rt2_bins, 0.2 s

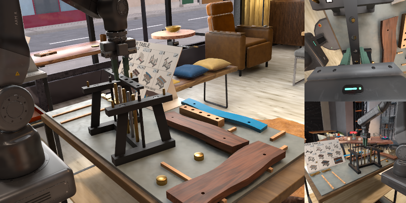R 449 39 255, 0 0 -100, 99 -17 0, 26. Base. Camera -71 -845 532, 55 76 -35, 79 -61 -8

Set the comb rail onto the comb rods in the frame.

0 128 128 124 128 128 128 255 128 128 128
